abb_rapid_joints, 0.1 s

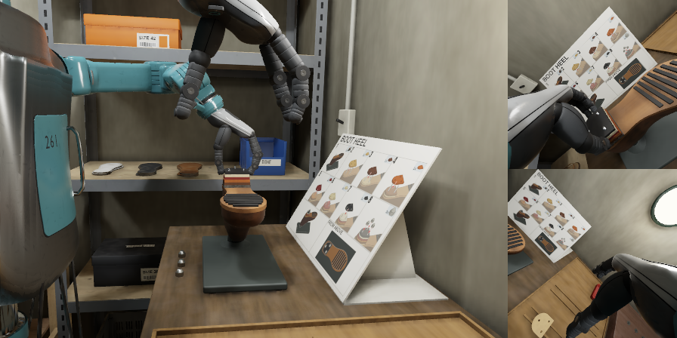R joints 68 72 -26 135 -102 102 -128, 388 -310 318, 0 0 -100, 100 0 0, 96, tips 15 -12 123, 21 106 124, 4 106 125. L joints 102 39 -97 123 55 -79 84, 472 112 189, 0 0 -100, -100 8 0, 50, tips 15 -11 124, 24 -77 125, 6 -76 126. Torso joints 344. Base. Camera 308 -702 314, 24 96 -15, 97 -24 2
T_ROB_R: MoveAbsJ [68.0,71.7,-26.1,135.1,-101.5,101.9,-128.1], vmax, fine, tool0;
T_ROB_R: g_MoveTo 96.0;
T_ROB_R: Set_thumb [15.0,-12.0,123.1];
T_ROB_R: Set_index [21.2,105.6,124.3];
T_ROB_R: Set_middle [4.0,106.3,125.3];
T_ROB_L: MoveAbsJ [101.7,38.9,-96.8,122.6,55.2,-79.2,84.1], vmax, fine, tool0;
T_ROB_L: g_MoveTo 50.4;
T_ROB_L: Set_thumb [14.8,-11.2,124.5];
T_ROB_L: Set_index [23.8,-77.2,125.3];
T_ROB_L: Set_middle [6.1,-76.0,125.9];
Set_torso [344.0];
Set_base [0.0,0.0,0.0];

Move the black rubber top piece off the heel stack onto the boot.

T_ROB_L: MoveAbsJ [102.3,38.9,-96.2,122.6,56.2,-79.6,83.7], vmax, fine, tool0;
T_ROB_L: g_MoveTo 32.7;
T_ROB_L: Set_thumb [15.8,-22.6,123.5];
T_ROB_L: Set_index [23.8,-71.8,124.3];
T_ROB_L: Set_middle [6.1,-71.4,123.9];
